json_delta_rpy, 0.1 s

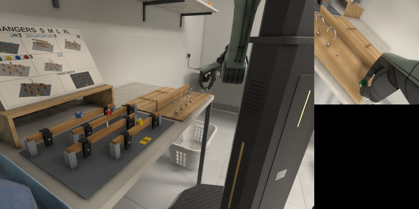R 441 -169 62, 1 0 -100, 65 76 0, 6, tips 20 40 148, 21 77 149, 8 53 82, -13 48 73. Base. Camera -429 551 346, 86 -37 -36, -39 -92 2

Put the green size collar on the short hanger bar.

{"arm": {"position": {"x": -0.3, "y": 0.1, "z": 1.2}, "grip": 0.00, "thumb": {"thumb_x": 0.0, "thumb_y": 1.8, "thumb_z": 0.1}, "ring": {"ring_x": 0.0, "ring_y": 0.0, "ring_z": -1.0}}}
